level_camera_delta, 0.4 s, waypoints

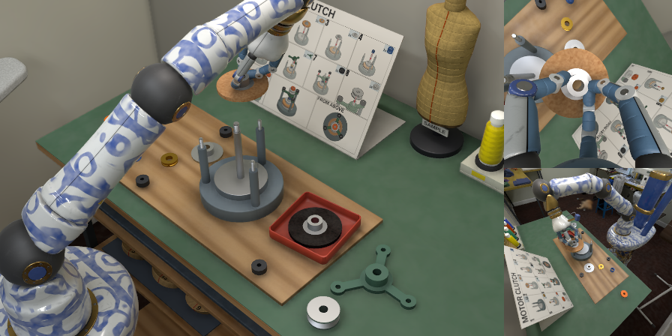R -58 844 1257, -42 87 25, 49 -2 87, 17, tips 0 -35 146, 6 4 145, -5 5 143. Base. Camera 1872, -4 66 75, 100 5 0

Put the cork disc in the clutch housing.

R488504398500500500486t500516495i498493497m503488495 B500500500
